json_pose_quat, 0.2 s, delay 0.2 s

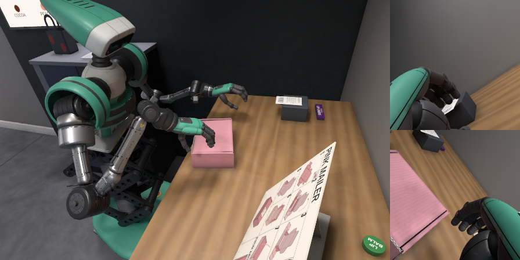R 459 -197 145, 16 7 -99, 89 42 17, 57, tips 15 11 124, 21 83 125, 4 82 125, -12 83 121, -27 86 109. L 592 162 106, 73 -11 -67, -66 9 -74, 43, tips 15 -18 124, 21 -76 125, 4 -76 125, -12 -77 122, -28 -79 109. Base. Camera 604 -825 649, -19 80 -57, 98 17 -9
{"right": {"position": [0.459, -0.197, 0.145], "rotation": [0.046, 0.534, 0.841, 0.072], "gripper": 0.057, "thumb": [0.015, 0.011, 0.124], "index": [0.021, 0.083, 0.125], "middle": [0.004, 0.082, 0.125], "ring": [-0.012, 0.083, 0.121], "little": [-0.027, 0.086, 0.109]}, "left": {"position": [0.592, 0.162, 0.106], "rotation": [0.264, -0.599, 0.690, -0.309], "gripper": 0.043, "thumb": [0.015, -0.018, 0.124], "index": [0.021, -0.076, 0.125], "middle": [0.004, -0.076, 0.125], "ring": [-0.012, -0.077, 0.122], "little": [-0.028, -0.079, 0.109]}, "base": [0.000, 0.000, 0.000]}

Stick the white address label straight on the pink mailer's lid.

{"right": {"middle": [0.004, 0.083, 0.125], "ring": [-0.012, 0.084, 0.121]}, "left": {"position": [0.593, 0.163, 0.107], "rotation": [0.264, -0.598, 0.691, -0.309], "gripper": 0.044, "ring": [-0.012, -0.076, 0.122]}, "base": [0.064, 0.072, -0.018]}
